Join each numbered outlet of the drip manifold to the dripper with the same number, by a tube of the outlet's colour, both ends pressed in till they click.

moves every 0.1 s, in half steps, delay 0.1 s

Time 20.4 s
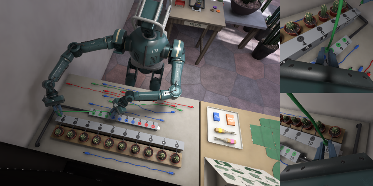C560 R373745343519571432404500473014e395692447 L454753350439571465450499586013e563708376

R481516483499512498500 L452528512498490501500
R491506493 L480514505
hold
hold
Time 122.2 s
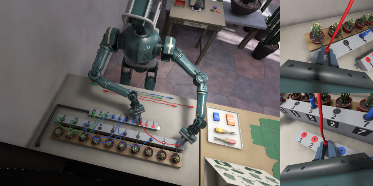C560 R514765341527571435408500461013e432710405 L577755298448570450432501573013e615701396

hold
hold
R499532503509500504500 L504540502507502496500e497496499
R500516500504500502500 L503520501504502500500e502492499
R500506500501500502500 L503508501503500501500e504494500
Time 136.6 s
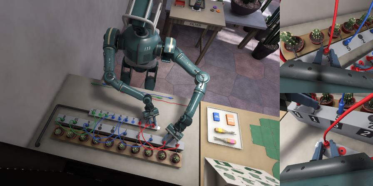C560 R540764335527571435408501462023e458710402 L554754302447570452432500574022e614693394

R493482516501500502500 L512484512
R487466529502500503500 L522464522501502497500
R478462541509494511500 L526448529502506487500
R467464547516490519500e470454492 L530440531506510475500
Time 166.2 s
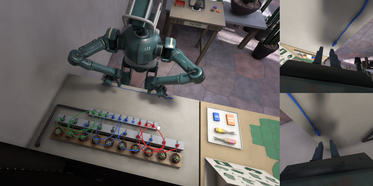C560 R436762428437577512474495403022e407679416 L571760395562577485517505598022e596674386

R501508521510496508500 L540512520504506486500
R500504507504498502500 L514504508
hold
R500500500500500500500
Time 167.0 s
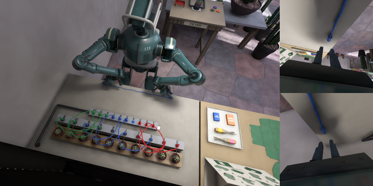C560 R436764432431571514480500402022e413683412 L581764400569571484522500598022e598678386

R501544502 L506544506502496499500
R500548500 L504546502e504546495
R499542498 L502540499e512548500
R500530500 L502530499
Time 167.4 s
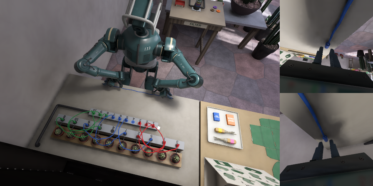C560 R436773433431571515479500402022e415689410 L582772401570570486520499598022e597685385

R500518500 L500520500
R500508500
hold
hold
R500504500500500500478 L498502501498500501478
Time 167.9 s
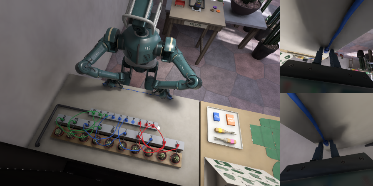C560 R436776433431570515479500402022e416692409 L582776401570570486520500598022e597690385

hold
hold
L498502497501500502500
R499494494497500495500 L497492495500500504500
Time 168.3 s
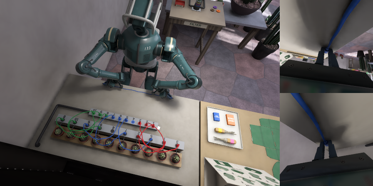C560 R436776433430570516478500402014e416692409 L582776401570570485520500598013e597690384

R502468492494502490500 L494466494500498512500
R502446487492504482500 L489444490500496519500e561452532
R500440472487506475500 L482440473498494529500e584462552
R496446454484508470500 L476446459499492533500e587470560
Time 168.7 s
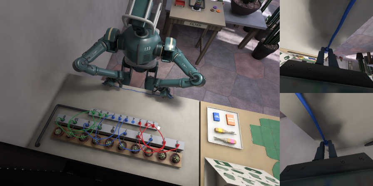C560 R437770431436576514477498403014e410686413 L581769400564576487519502598013e604684388

R493452446483508468500 L472452449500492535500
R492456444483508468500e427476589 L468456447498492536500e562492554
R493456441483508468500e434494588 L468456447498492536500e553504550
R492458440485508467500 L471458447500492535500
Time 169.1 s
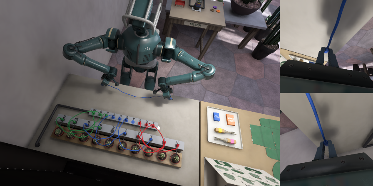C560 R436759420456590507470493405014e394675430 L574759390543590489512507599013e620680401

R493458441483508468500 L469458448501492537500
R495458440483508468500 L468458449499492538500
R496458438483508468500 L466462450498492536500
R497458437483508468500 L465466453498492536500
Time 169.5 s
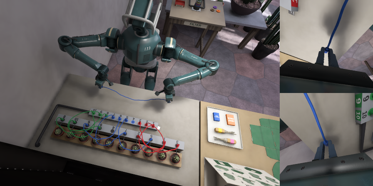C560 R435750407480598498462491408014e384675446 L568749378518598491503509600013e627680409

R499460436482508466500 L465470456499492538500
R500462433482508466500 L464472459499492538500
R500462433483508468500 L461474462501492537500
R501462432483508468500 L460476463501492537500
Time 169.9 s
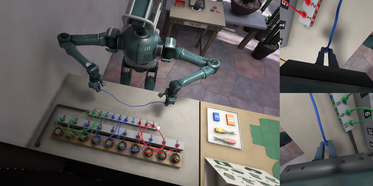C560 R434740391507599485453490412014e381678455 L559742368488599490493510599013e630681412

R503462431483510468500e499500505 L460478463498492536500
R502462429482510466500 L461478462498492536500
R502462429482508466500 L461476462499490538500e501502502
R502462429483508468500 L460476463499490538500
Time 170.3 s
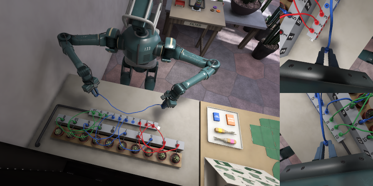C560 R435733378526593474446492416014e381678455 L552738360466593488486508599013e630683413

R506462427483510468500 L456478465498490536500
R517464423484514470500 L449484470499488533500
R534470417485520474500 L437492477497480530500
R553478413486526480500 L426504485497474523500
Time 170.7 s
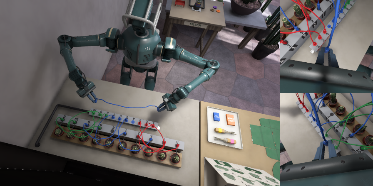C560 R438724360545579460436497423014e382680449 L541733352442579482474503596013e629684411

R567490416490530487500e532476437 L421516496498470515500
R574500421494532494500 L418524502499468510500
R574512424494534497500 L418532507497466506500
R566528424495532499500 L420546506499468505500
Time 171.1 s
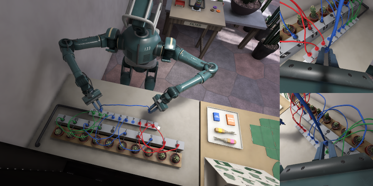C560 R450722344543573447423499436014e389676438 L526736351440573469456501590013e624683404

R551550426496528498500 L425562503499472505500
R535570430499524498500 L432570491499476505500
R523584437497520499500 L437568472499480505500e429550451
R515578447497516499500e546530452 L446554455499484503500
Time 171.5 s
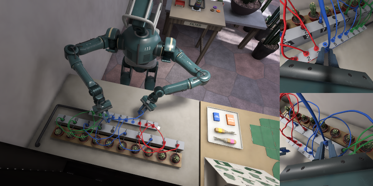C560 R462732329533571438412500453014e401675422 L509748351445571457439501579013e610689392

R507564465497510499500 L460530445500488500500
R502540480498506501500 L476508447
R499520494 L489500469
L498498489
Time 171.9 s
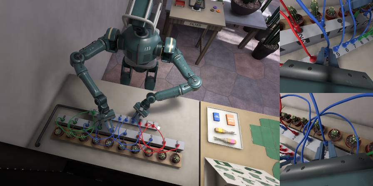C560 R464746320528570435408500461014e409681415 L500756340448571452432500573013e598693385

hold
hold
hold
R500500500
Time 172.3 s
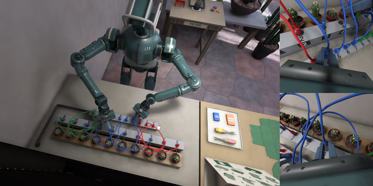C560 R464746320528570435408500461014e409681415 L500756340448571452432500573013e598693385

hold
hold
hold
hold
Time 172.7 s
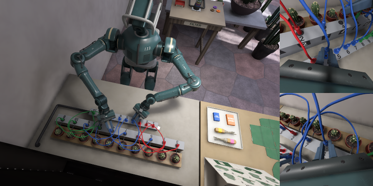C560 R464746320527570435408500461014e409681415 L500756340448571452432500573013e598693385

R505508509502500499500 L500510512499498503500
R506514515503500501500 L502520522
R504518511 L503524517
R500518504 L501520506
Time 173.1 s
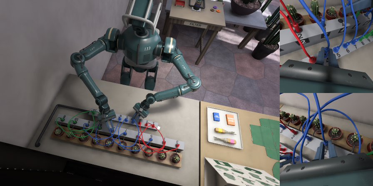C560 R465747322527571435408500461014e409682415 L500759343448570451432500573013e599697385

R501520502 L500520500
R500522500 L500520500
R500532500503500501500 L502530499502500499500
R498542501505500501500 L500538500502500496500
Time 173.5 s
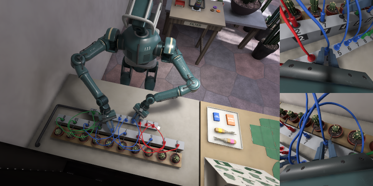C560 R465752323527571436408500461014e409685414 L500763343448570451432500573013e598700386

R498550504508500502500e515516486 L502550503507500491500
R498560504512500505500 L504560502510500489500
R499560505 L504558502
L505554504
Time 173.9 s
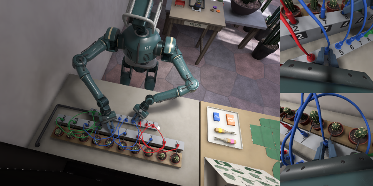C560 R465755323527572436408500461014e411686413 L500765343448570451432501573013e597701385

L505554504511500491500
hold
hold
hold
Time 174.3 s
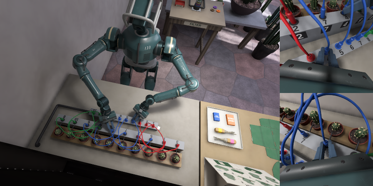C560 R465755323527572436408500461014e410686413 L500765343448570451432501573013e597702385

hold
R498550504 L504550502
R498534504508500502500 L504534502507500496500e494498497
R498518501503500501500 L503518501503500498500
R500506500500500500500 L501506502502500499500
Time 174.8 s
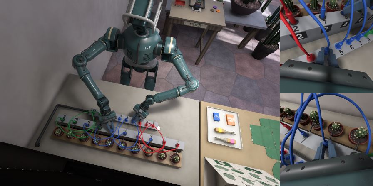C560 R465755323527572436408500461014e410686413 L500765343448570451432500573013e598701385

R500500500 L500500500
R500498500 L500498500
L500498500500500500500
hold
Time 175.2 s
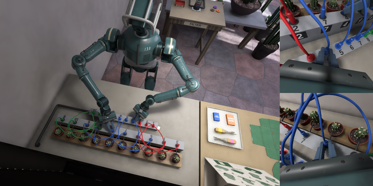C560 R465755323527572436408500461014e409685414 L500765343448570451432500573013e598701385

hold
R500498500500500500517 L500498500500500500517
hold
L501500502
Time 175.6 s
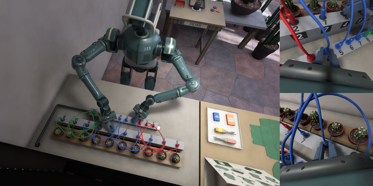C560 R465755323527572436408500461020e409685414 L500765343448570451432500573023e598701385

hold
R498500501 L503500501
R495486512 L510486508
R491470524 L516472516
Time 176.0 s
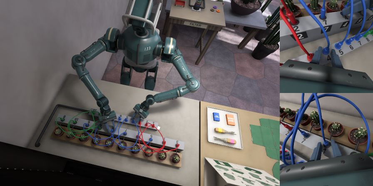C560 R465754323527572436408500461031e409685414 L501765343448570451432500573030e598700386

R487456538 L521456520
R486450548 L523444519e530462512
R484446559e459460548 L525430518e532454516
R481446570 L526422517e536450521
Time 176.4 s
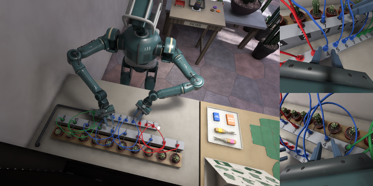C560 R462744331527571436408500461031e403680420 L505754347448570451432500573030e604695388

R480456579500500500500 L534422522e541456527
R479470587 L544430527e549462536
R479480589 L555446535e557472545
R480484588 L562460538e565482555
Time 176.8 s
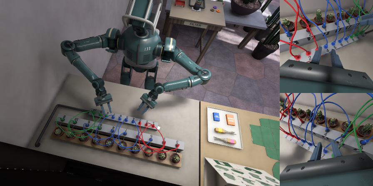C560 R457735351527571435408500461031e390674437 L515737353448570451432500573030e616684397

R482488576 L558474535
R485494558 L544484527
R492498530 L523492515
R497500511
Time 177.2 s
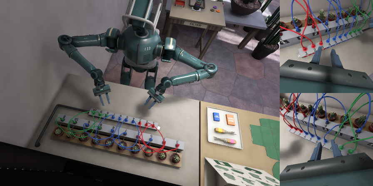C560 R454733363527571435408500461031e385675446 L524732359448570451431499573030e624684405

hold
R500502500
hold
hold
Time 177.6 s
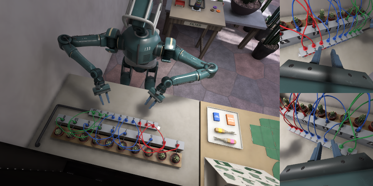C560 R454733364527571435408500461031e384675448 L524732359448570451432499573030e625684406

hold
hold
hold
hold
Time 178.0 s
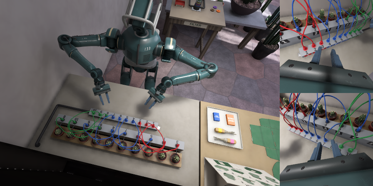C560 R454733364527571435408500461031e384675448 L524732359448570451432499573030e625684406

hold
hold
hold
hold
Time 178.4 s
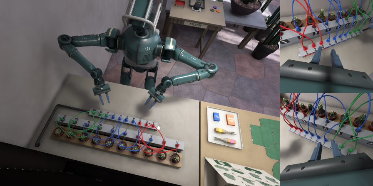C560 R454733364527571435408500461031e384675448 L524732359448570451432499573030e625684406

done
